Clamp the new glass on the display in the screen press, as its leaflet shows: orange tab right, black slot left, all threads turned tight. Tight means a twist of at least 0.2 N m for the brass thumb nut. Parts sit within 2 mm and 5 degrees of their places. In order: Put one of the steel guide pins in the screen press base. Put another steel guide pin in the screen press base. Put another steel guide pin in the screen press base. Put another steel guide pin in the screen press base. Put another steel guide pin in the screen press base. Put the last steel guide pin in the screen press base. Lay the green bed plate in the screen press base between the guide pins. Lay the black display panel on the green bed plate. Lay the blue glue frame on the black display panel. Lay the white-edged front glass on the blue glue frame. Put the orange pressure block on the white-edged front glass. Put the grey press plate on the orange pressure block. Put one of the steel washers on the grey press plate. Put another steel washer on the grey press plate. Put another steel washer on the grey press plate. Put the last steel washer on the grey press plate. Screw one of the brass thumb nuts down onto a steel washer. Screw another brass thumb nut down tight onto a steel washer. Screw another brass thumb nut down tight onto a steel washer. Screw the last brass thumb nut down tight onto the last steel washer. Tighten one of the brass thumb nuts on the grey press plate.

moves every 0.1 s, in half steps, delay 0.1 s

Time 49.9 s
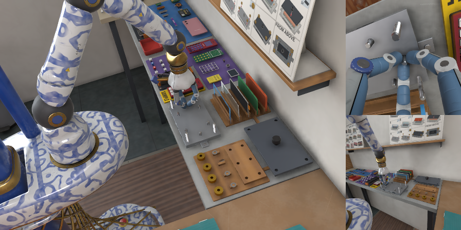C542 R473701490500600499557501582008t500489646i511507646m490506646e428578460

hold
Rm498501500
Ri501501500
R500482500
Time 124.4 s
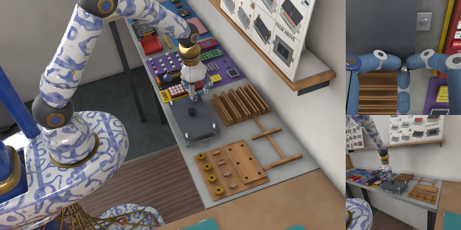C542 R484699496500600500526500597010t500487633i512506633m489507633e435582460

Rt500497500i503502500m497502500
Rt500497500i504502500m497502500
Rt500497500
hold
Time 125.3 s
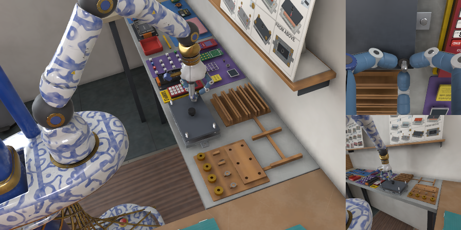C542 R484697496500600500526500597020t500483633i516509633m485509633e434581459

R513460427t500502500i498499500m502499500
R518478405t500502499i498499499m502499499
R519490397t500500501i499500500m500500501
R520498393
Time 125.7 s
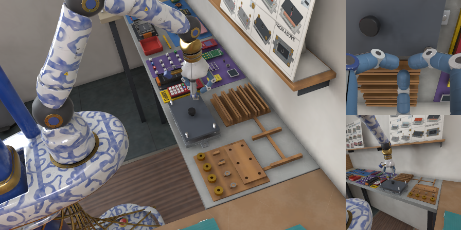C542 R487688482501600500526500597014t500485632i513508632m487508632e430576451

R520500393t500499500m499500500
R520500393
R520498393
R520498393
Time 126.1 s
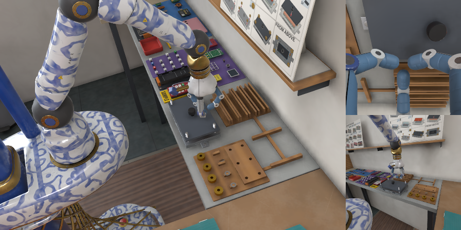C542 R491687460500600500526500597014t500485633i513508632m487508633e430575442

R520500393
R522500395
R520500393
R520500393
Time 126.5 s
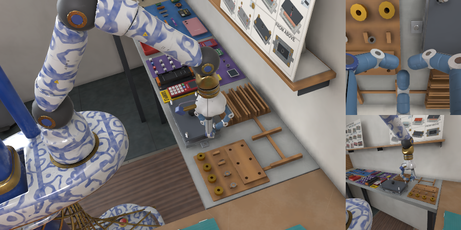C542 R496687437500600500526500597015t500485632i513508632m487508632e431576433

R519504397
R518528413
R513554433
R507556463
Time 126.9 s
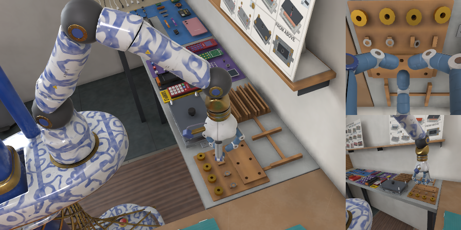C542 R500690415500600500526500597015t500485632i513508632m487508632e435579424

R501542487
R500522500
hold
hold
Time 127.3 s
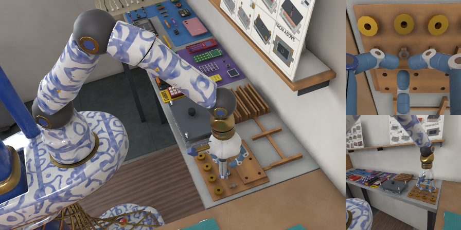C542 R501699411500600499526501597015t500485632i513508632m487508632e440584421

hold
R499516501
R499532501
R500534500
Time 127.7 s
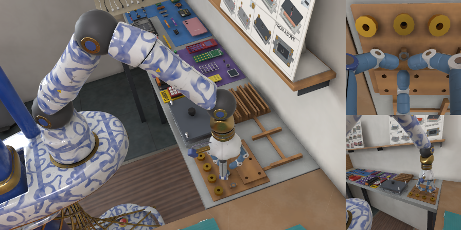C542 R501701411500600499526501597015t500485632i513508632m487508632e440585421

R500522500
R499512501
hold
R500500500
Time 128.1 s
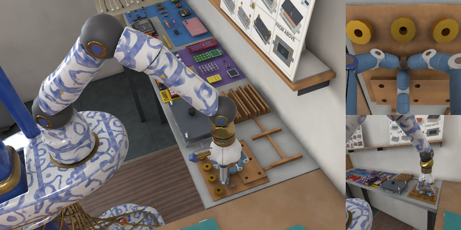C542 R501706411500600499526501597014t500485632i513508632m487507632e443587420

Rt500503500i498499500m502500501
Rt500505500i496497500m504498501
hold
Rt500504500i496497500m504498500
Rt500502498i498498498m502499498
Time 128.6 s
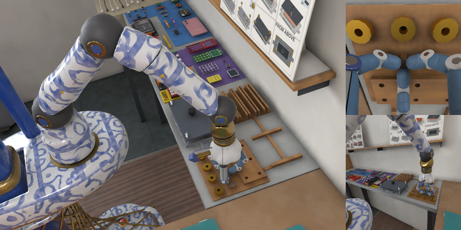C542 R501705411501600499526501597010t500487633i511507633m489507633e442587420

Rt500504496i495497495m505497495
Rt500505495i493496493m507496493
Ri493496494m507496495
R500498500i493496495
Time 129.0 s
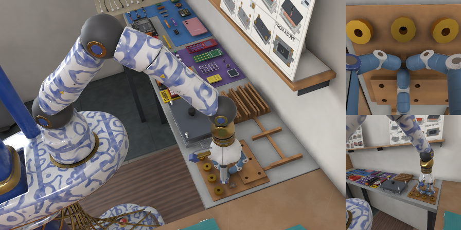C542 R501705411500600499526501597010t500488632i511507632m488507632e443587420

R500490500t500504497i494496496m506496496
R500476500t500503498i496497497m505497497
R499450501
R496428507t500504498
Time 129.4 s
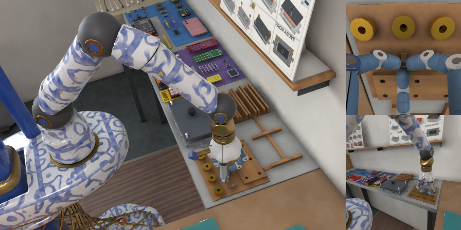C542 R501702411501600499526501597010t500487632i511507632m488506632e441586420

R485424527t500504497i495497497m506497496
R474434555t500505497m507497496
R463460578i494496496m507496495
R456486588
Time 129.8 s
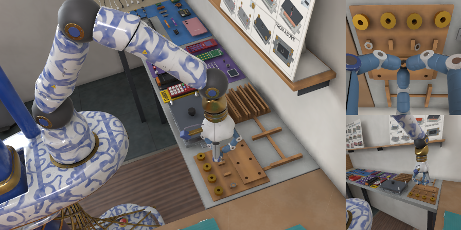C542 R497687419501600499526501597009t500487633i511507632m489506632e432578425

R454498594
R452500595m508496495
R452500595
R452500595
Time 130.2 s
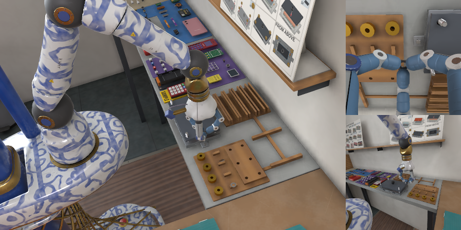C542 R487687439501600499526501597009t500487633i511506632m489506633e425572433

R452500595
R452500595
R452498595
R452500592
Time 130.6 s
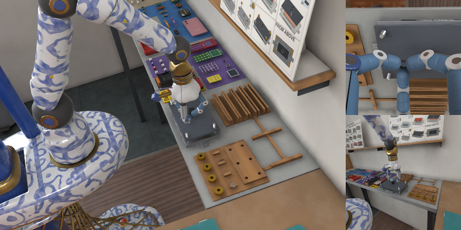C542 R477687459501600499526501597009t500487633i511506632m489506633e420569440

R454500594
R454500594
R457502591
R459504582
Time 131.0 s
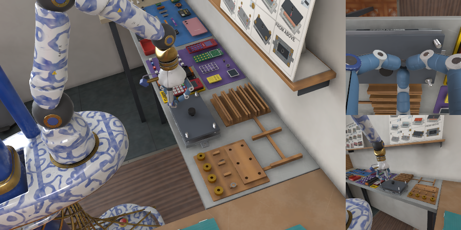C542 R466687479501600499526501597009t500487633i511506632m489506633e416568447

R474514555
R488524527
R497518509
R499506501
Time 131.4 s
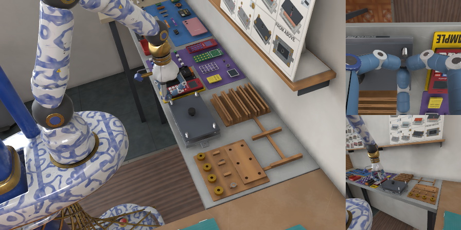C542 R461690489500600499526501597009t500487633i511506632m489506633e418570452

hold
hold
R500500500
R500504500
R500508500
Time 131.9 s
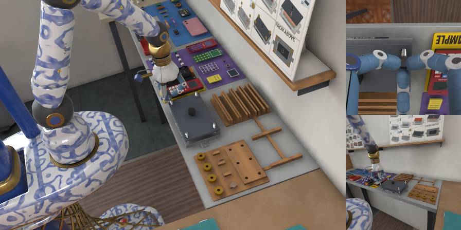C542 R461691489500600499526500597009t500487633i511506632m489506633e418570452

R500510500
R500512500
R500512500
R500512500
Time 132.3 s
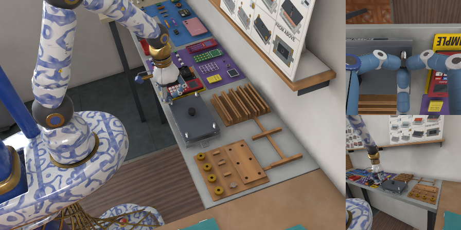C542 R461693489500600500526500597009t500487633i511506632m489506633e419571453

R500510500
R500510500
R499510499
R499512499t500506496i494497497m508496494
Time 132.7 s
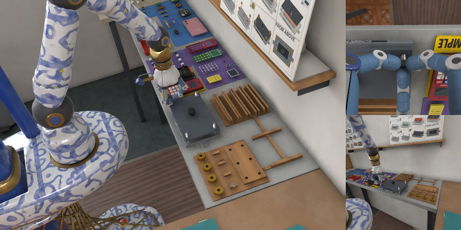C542 R461695489500600500526500597009t500487633i511506632m489506633e421572454

R500512500
R501512499
R501510499
R500510500
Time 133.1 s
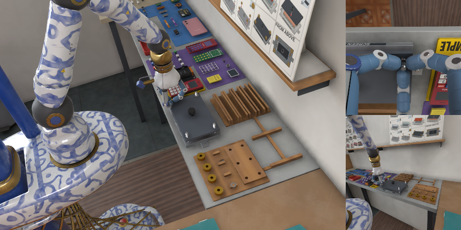C542 R461698489500600500526500597009t500488633i511507633m489507633e423573455

hold
hold
hold
Rt500503498i497498498m504497497
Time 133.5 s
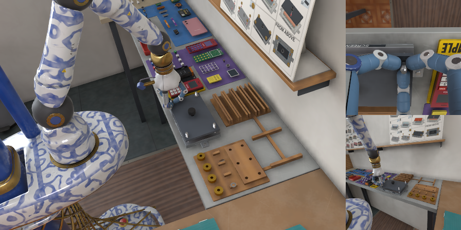C542 R461699489500600500526500597009t500488633i511507633m489507633e423573455

Rt500499500i499500500m501500500
Ri501501500m499501500
Rt500498500i502501500m498501500
Rt500497500i503502500m497502500
Rt500497500i503502500m497502500
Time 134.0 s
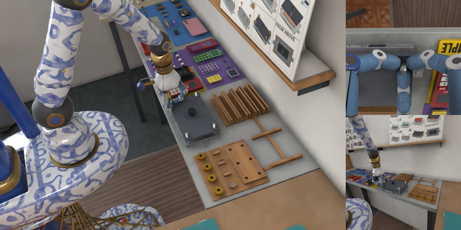C542 R461699489500600500526500597011t500486633i512507633m488507633e423573455

Rt500497500i503502500m497502500
Ri502501500m498501500
hold
hold
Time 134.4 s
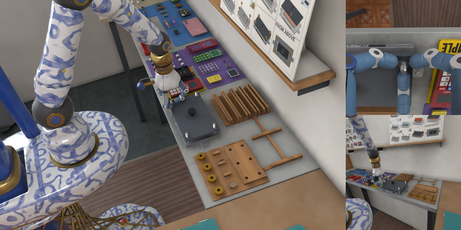C542 R461699489500600500526500597019t500483633i515509633m485509633e423573455

R500484500
R500456497
R509442478t500501499i499499499m501499499
R525450447t500503499i496497498m504498498
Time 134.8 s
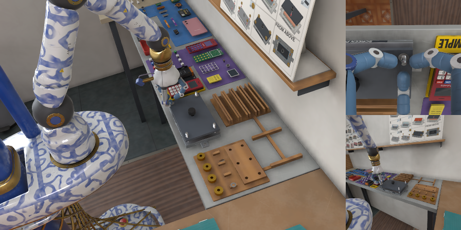C542 R462693489500600500526500597019t500483633i515509633m485509633e421571454

R538470421t500501500i499499500m501499500
R545486408t500502499i497499499m502498499
R546496401t500500501i500500501m500500501
R546500401t500501499i498499499m502499499
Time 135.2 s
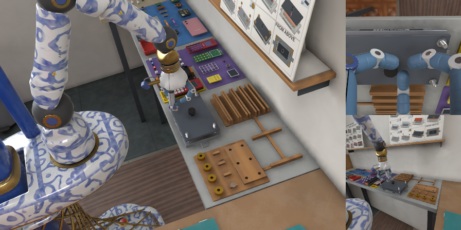C542 R470687472500600500526500597014t500485632i513507632m487507632e417569446

R546500401t500500501i501500501m500500501
R547498402
R546498401
R546500401
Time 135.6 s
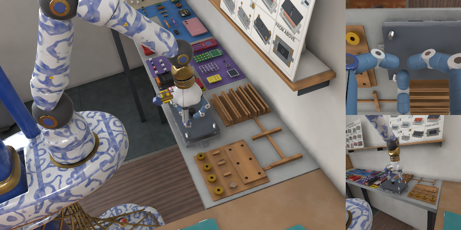C542 R480687451500600500526500597014t500485633i513507632m487507632e421570439

R547500402
R546500404
R546500401
R546500401
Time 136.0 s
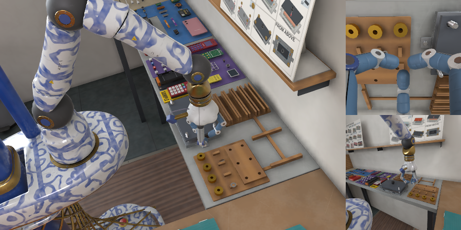C542 R490687430500600500526500597014t500485633i513507633m487507632e426573431

R546500401
R546500404
R542516411
R536544427
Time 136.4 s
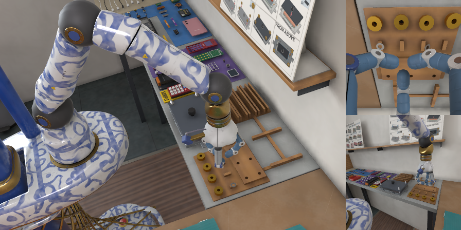C542 R500688409500600499526501597014t500485633i513507633m487507632e433579422

R524556451
R511550480
R503534497
hold
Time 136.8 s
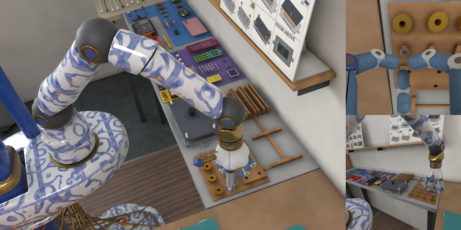C542 R505698400500600499526501597014t500485633i513507633m487507632e441587416

R499502501
hold
hold
R500516500
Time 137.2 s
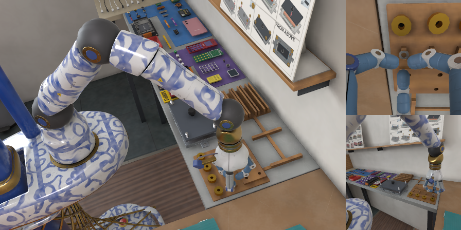C542 R504699400500600499526501597014t500485633i513507633m487507632e441587416

R500532500
R500532500
R499522501
R499512501
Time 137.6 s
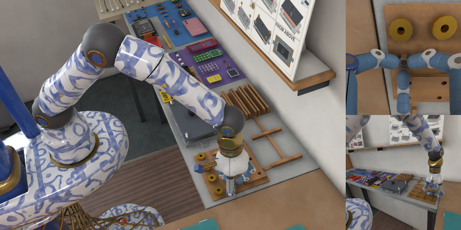C542 R504704400500600499526501597014t500485633i513507633m487507632e443589415

hold
R500500500
Rt500503500i498499500m502499501
Rt500505500i496498500m504498501
Rt500505500i496498500m504498500
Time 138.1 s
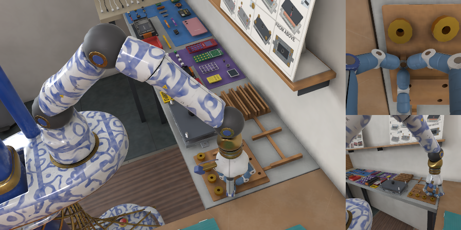C542 R504705400501600499526501597012t500486633i512507633m488507632e444590415

Rt500503500i498499500m502499500
Rt500502497i497498497m503498497
Rt500504496i494496495m506496495
Rt500505495i492495493m508495494
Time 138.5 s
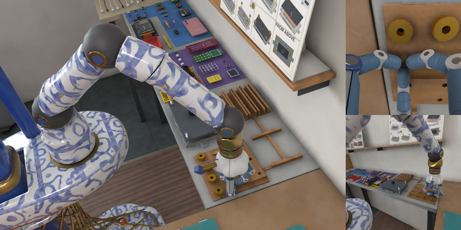C542 R504705400501600499526501597009t500488633i512506633m489506633e444590415

Ri492496494
Rm507496495
R500492500t500505497
R500476500
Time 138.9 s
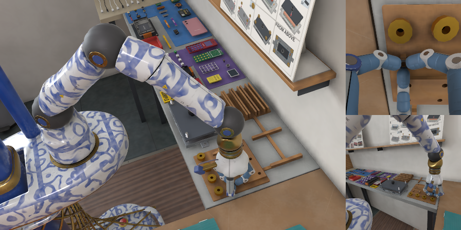C542 R504705400500600499526501597009t500488632i512506633m489506632e444590415

R500450500
R499428507
R495424531
R492434558500500500500
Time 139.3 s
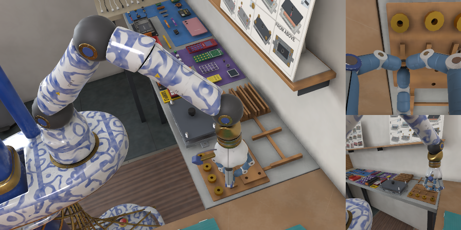C542 R504694401501600499526501597009t500488632i512506633m489506632e440585417

R487460584
R486484597
R487498602
R487500605
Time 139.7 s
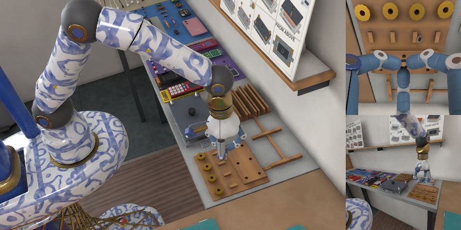C542 R501687420501600499526501597009t500488632i512506633m489506632e434579425

R485500604
R484500605
R487500602
R488504592i491497494
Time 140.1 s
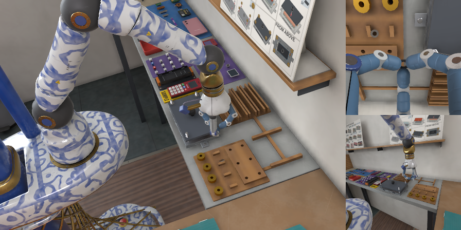C542 R498687445501600499526501597009t500488632i512506633m489506632e432576436

R492514561
R495524528
R497518509
hold
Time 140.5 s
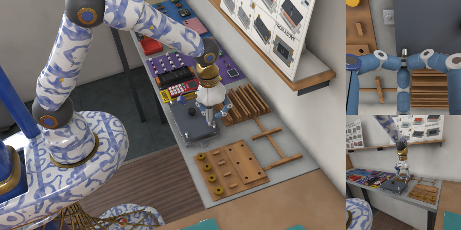C542 R496690453501600499526501597009t500488632i512506633m489506633e433577440

hold
hold
R500500500
R501504501
R501510501
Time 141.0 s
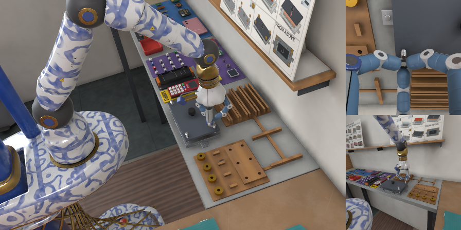C542 R496690453501600499526501597009t500488632i512506633m489506633e434577440

R501512499
R500512497
R500510500
R500510500
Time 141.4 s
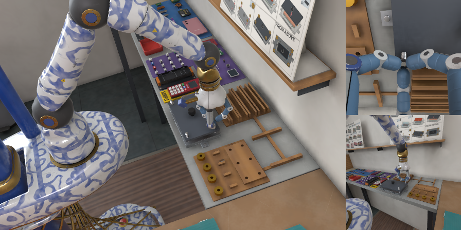C542 R497693453500600499526501597009t500488632i512506633m489506633e435578440

R500510500
R500512500
R500512500
R500512500
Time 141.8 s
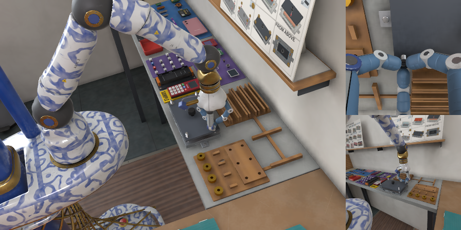C542 R497695453501600499526501597009t500488632i512506633m489506633e436579440

R500510500
R500510500t500504498i490498494m508495494
R500510500
R499510499
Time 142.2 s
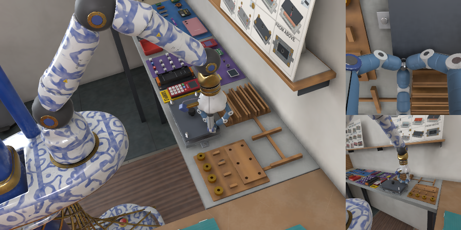C542 R497698453501600499526501597009t500488632i511507633m489506632e438580440

hold
R500502500
Ri492495494
hold
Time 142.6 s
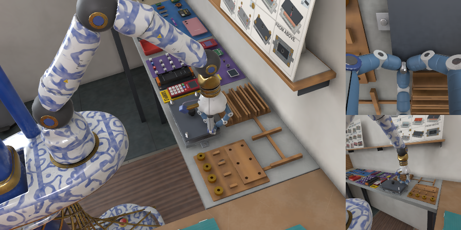C542 R497699453501600499526501597009t500488633i510508633m489506632e438581440

Rt500504498i494496495m506497496
Rt500501499i497499498m502499498
Rt500499500i500501500m499500500
Ri501501500m499501500
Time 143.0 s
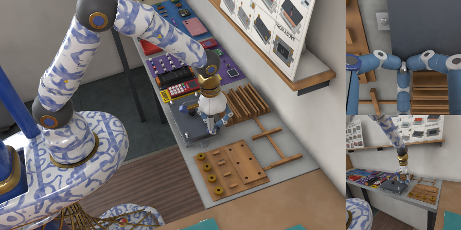C542 R497699453501600499526501597009t500488633i511507633m490506632e438581440

Rt500498500i502501500m498501500
Rt500497500i503502500m497502500
Rt500496500i503502500m496502500
hold
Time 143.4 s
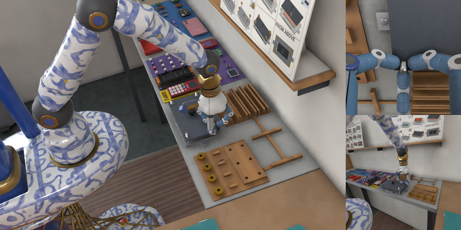C542 R497699453501600499526501597014t500485633i513509633m487507632e438581440

Ri502500500
hold
R500498500
R500486500
R499474499
